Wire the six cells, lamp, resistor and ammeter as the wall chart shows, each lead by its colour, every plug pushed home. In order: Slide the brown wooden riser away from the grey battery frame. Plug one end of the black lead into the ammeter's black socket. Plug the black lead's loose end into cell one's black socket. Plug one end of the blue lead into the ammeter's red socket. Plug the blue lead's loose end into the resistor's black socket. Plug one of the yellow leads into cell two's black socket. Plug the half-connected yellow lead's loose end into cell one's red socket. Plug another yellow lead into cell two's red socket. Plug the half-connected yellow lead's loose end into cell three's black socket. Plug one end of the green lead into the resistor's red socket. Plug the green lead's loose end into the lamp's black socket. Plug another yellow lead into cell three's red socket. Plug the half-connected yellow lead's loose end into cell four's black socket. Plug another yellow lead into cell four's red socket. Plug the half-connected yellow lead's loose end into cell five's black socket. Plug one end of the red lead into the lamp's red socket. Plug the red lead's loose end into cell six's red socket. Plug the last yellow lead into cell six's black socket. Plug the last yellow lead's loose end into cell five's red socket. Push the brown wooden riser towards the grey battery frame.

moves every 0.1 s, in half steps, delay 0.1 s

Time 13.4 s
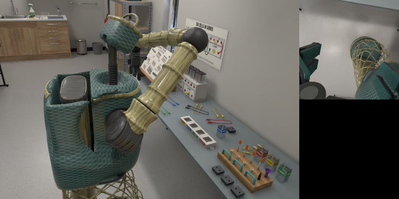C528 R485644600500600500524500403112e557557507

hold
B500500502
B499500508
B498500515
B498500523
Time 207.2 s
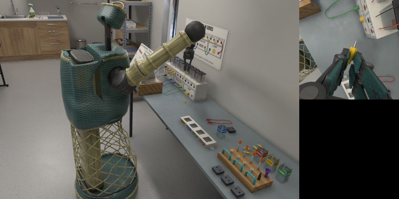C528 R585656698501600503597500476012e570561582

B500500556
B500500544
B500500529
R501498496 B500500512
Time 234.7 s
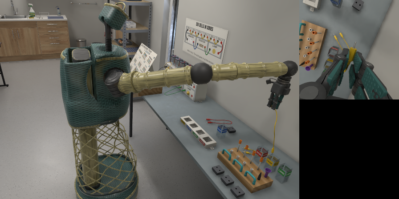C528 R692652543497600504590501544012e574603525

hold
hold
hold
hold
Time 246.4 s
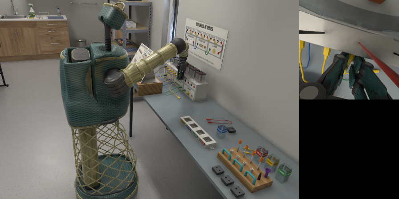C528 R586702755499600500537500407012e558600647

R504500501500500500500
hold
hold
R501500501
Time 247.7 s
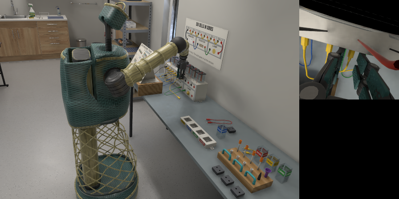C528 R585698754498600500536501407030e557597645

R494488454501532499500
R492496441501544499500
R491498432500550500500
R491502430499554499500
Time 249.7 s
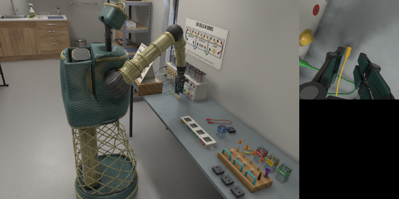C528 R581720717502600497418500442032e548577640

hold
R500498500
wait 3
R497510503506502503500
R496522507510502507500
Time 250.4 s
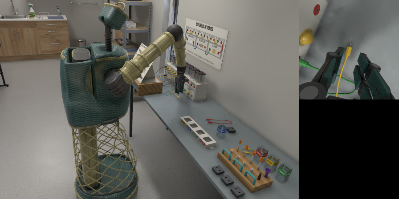C528 R581720717502600497418500442032e548577640

R498532509513500509500
R496538510515500511500
R496538507512500508500
R497534503507500504500e528532487
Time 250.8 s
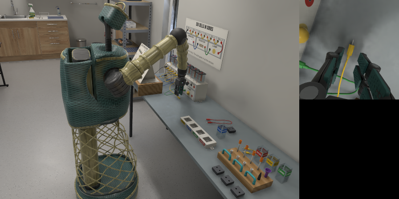C528 R580727719496600506418500443032e555582636

R499532501503500503500e521528495
R500528500
R499518501
R500504500
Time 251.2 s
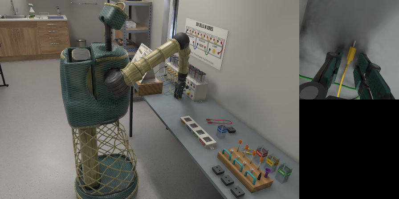C528 R580734720493599509418500443032e560589635

R499506501501500501468
hold
hold
hold
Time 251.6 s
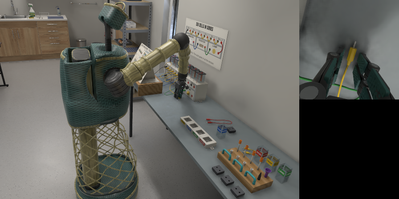C528 R580734720494599510418500443022e560589635

hold
hold
hold
hold
R497480500
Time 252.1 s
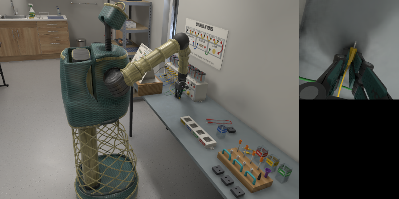C528 R580734720493599509418500443012e560589635

R497454500500496500500
R499438501499488499500
R496438504497478497500e492472482
R499444507496464496500e496480483
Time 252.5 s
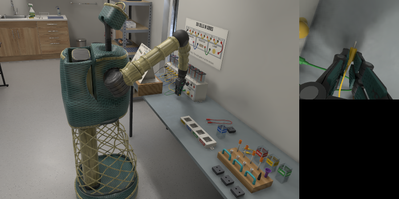C528 R579724720494599509422500438012e558583633

R499452510494454495500e498488490
R499454510494448492500e497490494
R496454513494442489500e494490497
R498456517495442490500
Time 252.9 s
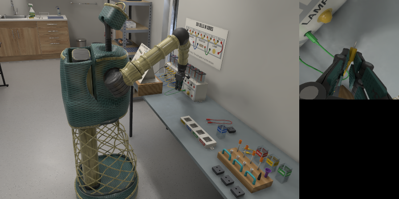C528 R579713722497600502449501414012e557580630

R498460517495442490500
R497464521497442489500
R496470526499442489500e497494500
R494478533502442489500e501502501
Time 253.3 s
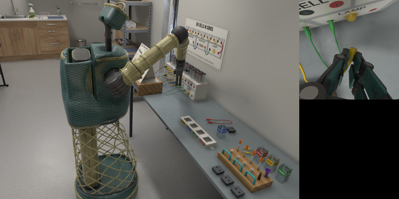C528 R578705726505600500493500400012e555577630

R496488537501446490500e502510507
R502498537502456491500e505516510
R509502535503466494500e508520510
R518504525501478496500e509522508
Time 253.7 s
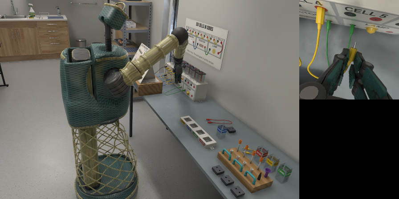C528 R578702734511599504530500405012e556579631

R523506516501490499500e510520507
R516504509501498499500e506512503
Re501504501
hold
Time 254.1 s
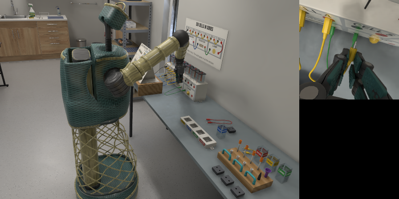C528 R582704738512599505537500407012e558584633

hold
hold
R509500508500498503500
R516502515
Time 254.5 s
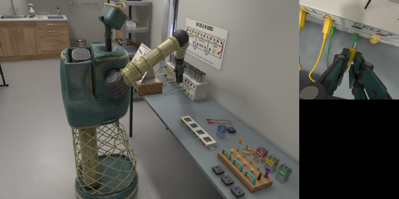C528 R582703738512599505537500407012e558583633

R518504513
R516502509
R513500506500500500500
R513498506
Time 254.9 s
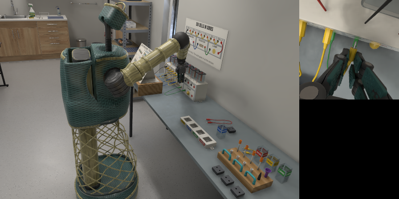C528 R586704741511599505538500407012e559587634

R513500506
R513500506
hold
R506498503
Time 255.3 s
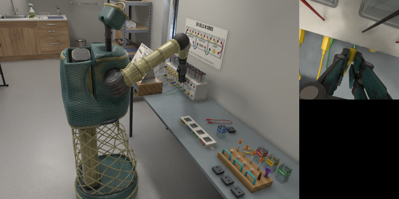C528 R588704742510599504538500407012e560589635

hold
hold
R510498504
R517498508
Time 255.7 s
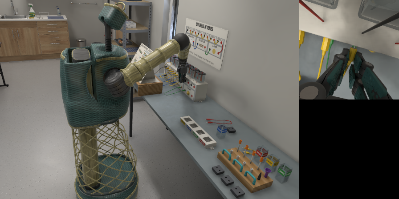C528 R589704742510599505538500407012e560589635

R522500509
R526500510
R527502509504500493500
R523502507505500488500
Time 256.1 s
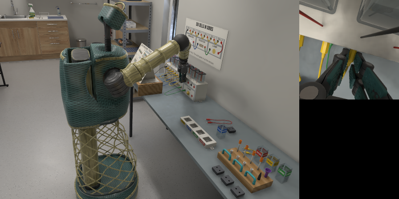C528 R590704742509599504538500407013e561591636

R510500504503500494500
R503498500499500501500
Re508506494
R503500500500500500500
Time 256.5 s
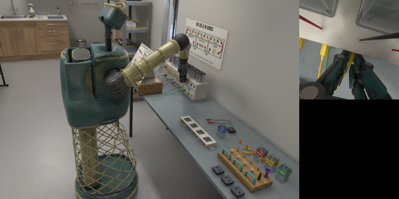C528 R591704743511599504538500407012e560590636

R501500501
hold
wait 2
R500498500500500500510
hold
